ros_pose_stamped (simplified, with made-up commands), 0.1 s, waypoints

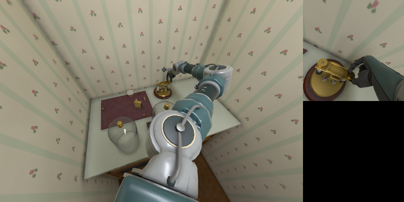R 139 -823 136, 0 1 -100, 43 -90 -1, 0, tips 2 37 124, 28 59 124, 7 44 69, -10 41 62, -22 40 56. Base. Head -73 49. Camera 72 -83 698, 20 -63 -75, -95 -30 0
pose: {position: {x: 0.1389, y: -0.8231, z: 0.1361}, orientation: {x: -0.976, y: -0.220, z: -0.003, w: 0.006}}
gripper: {position: 0.0000}
thumb: {thumb_x: 0.0025, thumb_y: 0.0373, thumb_z: 0.1242}
index: {index_x: 0.0280, index_y: 0.0586, index_z: 0.1243}
middle: {middle_x: 0.0069, middle_y: 0.0444, middle_z: 0.0692}
ring: {ring_x: -0.0100, ring_y: 0.0408, ring_z: 0.0619}
little: {little_x: -0.0216, little_y: 0.0404, little_z: 0.0562}
base: {forward: 0.0000, left: 0.0000, turn_left: 0.000}
head: {pan: -1.266, tilt: 0.850}

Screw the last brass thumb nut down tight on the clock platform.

pose: {position: {x: 0.1397, y: -0.8229, z: 0.1361}, orientation: {x: -0.975, y: -0.221, z: -0.003, w: 0.007}}
gripper: {position: 0.0008}
thumb: {thumb_x: 0.0166, thumb_y: 0.0481, thumb_z: 0.1224}
index: {index_x: 0.0226, index_y: 0.0462, index_z: 0.1194}
middle: {middle_x: 0.0069, middle_y: 0.0438, middle_z: 0.0682}
ring: {ring_x: -0.0101, ring_y: 0.0408, ring_z: 0.0611}
little: {little_x: -0.0212, little_y: 0.0404, little_z: 0.0563}
base: {forward: 0.0001, left: 0.0000, turn_left: -0.001}
